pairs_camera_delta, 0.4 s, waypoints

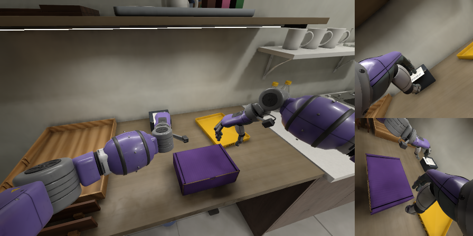R 204 89 571, 4 84 55, -86 -25 45, 56, tips 15 12 124, 21 82 126, 4 83 125, -12 83 122. L -59 37 694, -9 33 94, 8 94 -32, 35, tips 15 -21 124, 21 -70 125, 4 -73 125, -12 -73 122. Base. Camera 532, 0 -82 -57

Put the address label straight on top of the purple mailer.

R: position x=+0 y=+1 z=+0 rotation rx=-0.1 ry=+0.0 rz=+0.0 grip=-1 thumb thumb_x=+0 thumb_y=+0 thumb_z=+0 index index_x=+0 index_y=+0 index_z=+0 middle middle_x=+0 middle_y=+0 middle_z=+0 ring ring_x=+0 ring_y=+0 ring_z=+0 | L: position x=-21 y=-14 z=+61 rotation rx=+8.7 ry=-5.0 rz=-3.2 grip=+1 thumb thumb_x=+0 thumb_y=+0 thumb_z=+0 index index_x=+0 index_y=-2 index_z=+0 middle middle_x=+0 middle_y=+1 middle_z=+1 ring ring_x=+0 ring_y=+0 ring_z=+0 | base forward=+0 left=+0 turn_left=+0.0
